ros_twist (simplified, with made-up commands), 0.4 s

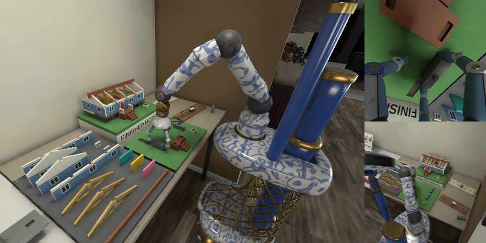R 443 268 32, -1 7 -100, -2 100 7, 78, tips 0 -44 146, 44 21 146, -43 20 146. Base. Camera 52 821 558, 39 -77 -51, -87 -48 7

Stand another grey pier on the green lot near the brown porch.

twist: {linear: {x: 0.000, y: -0.001, z: -0.025}, angular: {x: 0.00, y: 0.00, z: 0.00}}
gripper: {position: 0.063}
thumb: {thumb_x: 0.000, thumb_y: 0.000, thumb_z: 0.000}
index: {index_x: 0.000, index_y: 0.000, index_z: 0.000}
middle: {middle_x: 0.000, middle_y: 0.000, middle_z: 0.000}
cmd_vel: {linear: {x: 0.000, y: 0.000}, angular: {z: 0.000}}
